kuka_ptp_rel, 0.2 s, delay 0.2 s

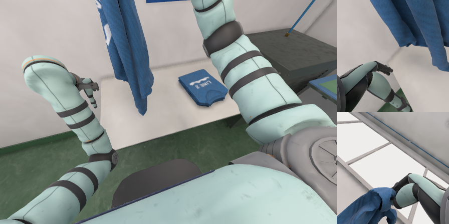R joints 94 26 -17 93 35 -83 60, 542 -29 813, 91 25 -34, 33 10 94, 0, tips 12 29 105, 18 43 106, 3 42 107. L joints 41 -11 9 119 54 -160 65, 473 166 326, 0 0 -100, -100 0 0, 81, tips 13 10 103, 18 -89 104, 3 -90 105. Torso joints 357. Base. Head -18 54. Camera 79 -22 677, 54 -18 -82, -31 -95 1

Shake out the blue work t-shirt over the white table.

R: PTP_REL {A1 0.25, A2 -0.03, A3 0.05, A4 -0.46, A5 -0.14, A6 0.34, A7 -0.10}
R: GRIP(0.0)
L: PTP_REL {A1 0.02, A2 0.08, A3 -0.01, A4 -0.10, A5 0.01, A6 0.10, A7 -0.01}
